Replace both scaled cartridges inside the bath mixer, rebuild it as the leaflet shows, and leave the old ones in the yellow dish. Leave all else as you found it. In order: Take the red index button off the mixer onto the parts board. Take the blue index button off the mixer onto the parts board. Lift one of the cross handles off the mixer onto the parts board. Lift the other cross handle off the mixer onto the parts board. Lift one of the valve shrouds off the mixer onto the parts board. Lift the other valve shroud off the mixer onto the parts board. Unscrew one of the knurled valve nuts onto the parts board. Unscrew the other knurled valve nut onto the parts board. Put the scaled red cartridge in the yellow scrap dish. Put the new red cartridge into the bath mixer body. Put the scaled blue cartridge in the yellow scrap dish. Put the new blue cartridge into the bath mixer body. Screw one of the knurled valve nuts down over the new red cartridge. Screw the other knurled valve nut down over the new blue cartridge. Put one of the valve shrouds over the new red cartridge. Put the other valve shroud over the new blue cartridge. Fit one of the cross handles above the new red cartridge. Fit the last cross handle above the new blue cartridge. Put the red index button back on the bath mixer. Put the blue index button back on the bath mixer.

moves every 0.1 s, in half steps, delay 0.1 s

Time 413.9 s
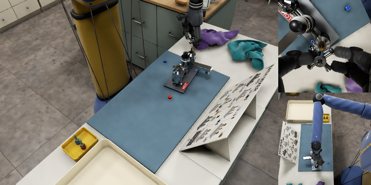C548 R552676492500600500477500597030t500472659i515525660m485523660e482552418

R498510502
R498510504
R500508504
R500508504
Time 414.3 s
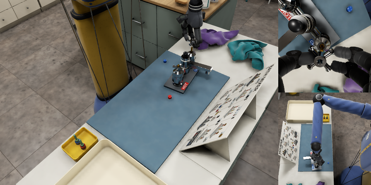C548 R551679491500600500473500596030t500472659i515525660m485523660e482553418

R500510504
R500510502
R500508502
R500508502
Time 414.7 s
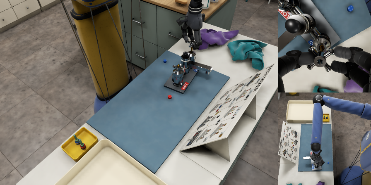C548 R551681491500600500473500596030t500472659i515525660m485523660e482555418

R500508504
R500508504
R500508504
R500506502
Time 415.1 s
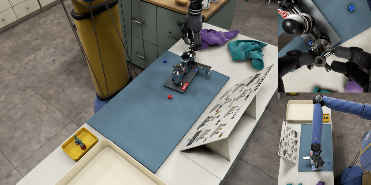C548 R552684491500600500473500596030t500472659i515525660m485523660e483558418

R498504502
R498502504
R500504504
R500504504
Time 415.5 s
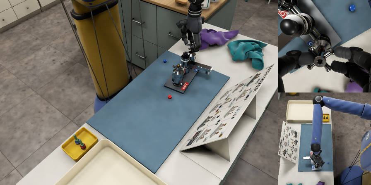C548 R551685491500600500473500596030t500472659i515525660m485523660e483558418

R500504504
R500504502
R500504502
R500506502
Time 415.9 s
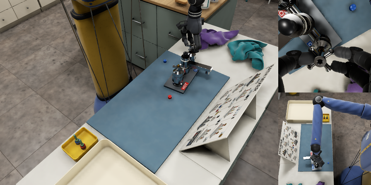C548 R551686491500600500473500596030t500472659i515525660m485523660e483559418

R500508502
R500510502
R500510502
R500508502
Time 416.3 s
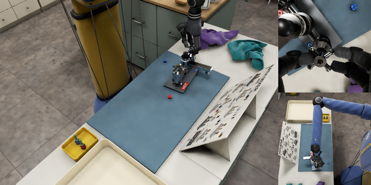C548 R551689491500600500473500596030t500472659i515525660m485523660e483561418

R500508502
R500510502t500507497i500492496e502504502
R500508502
R500506502
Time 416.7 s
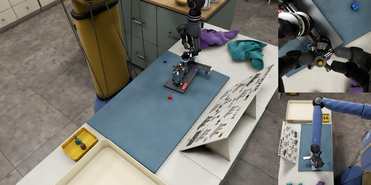C548 R552691491500600500473500596030t500472659i515525660m485523660e484562419

R498506502
R500502502
R500502502
R500504502
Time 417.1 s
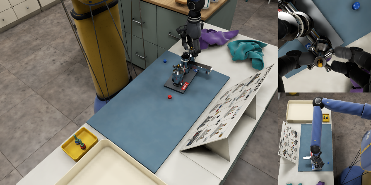C548 R552692491500600500473500596030t500472658i515525660m485523660e484563419

hold
R500498502
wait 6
Rt500503499i500496499m500498499
Rt500499500i500500501m500500501
Rt500498500i500501500m500502500
R498500504t500497500i500503500m500503500
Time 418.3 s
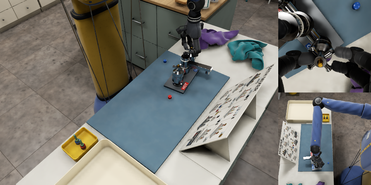C548 R552692491500600500473500596032t500471658i515527660m485525661e484563419

Rt500496500i500504499m500504499
R500498504500498500500t500494501i500506500m500508500
Rt500496500i500504500
Rt500498500
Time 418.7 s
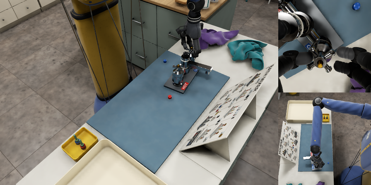C548 R551692491500600500472500596042t500466659i515531660m485530660e484563419

R500486504
R500468502t500499500i500499500m500499500
R500450500500498500500t500507500i500495500m500495500
R498438500500494500500t500509500
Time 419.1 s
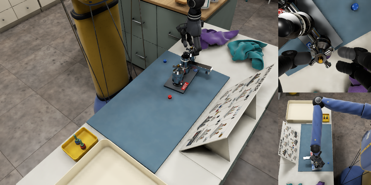C548 R552688491501600500472500596045t500465658i515532660m485532660e483561418

R491436489500488500500t500507500i500495500m500495500
R481438468498482502500t500503500i500496500m500495500
R466450443500478502500t500498500i500500501m500499500e445452469
R457464426500476500500t500500499i500499500m500498499e426460461
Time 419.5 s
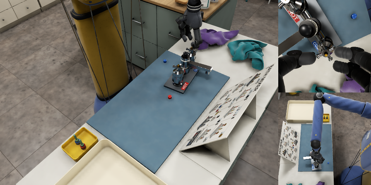C548 R549675486501600500462500593031t500473658i515526660m485526660e478552415

R452480416500474500500t500501500i500498500m500499500e416474458
R448494413500474502500t500501499i500498499m500498499e414488460
R449504408500474502500t500504499i500495499m500495499e414492464
R449518410498472502500t500501500i500499500m500499500
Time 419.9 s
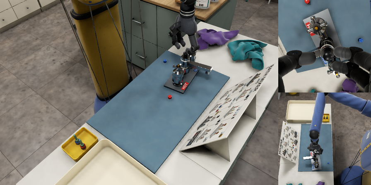C548 R537672464500600500443500582028t500473658i515524659m485524659e456544404

R450528414498472500500t500503499i500497499m500498499
R452530416500474500500t500499501i500502501m500502501
R457546430500476500500e442522479
R469564451498478500500i500502501
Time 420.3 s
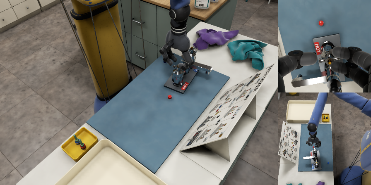C548 R528679447500600501429500570026t500475658i515523659m485523659e444546399

R483570469498480500500
R486566479498482500500
R488556481498484500500
R489548485498486500500
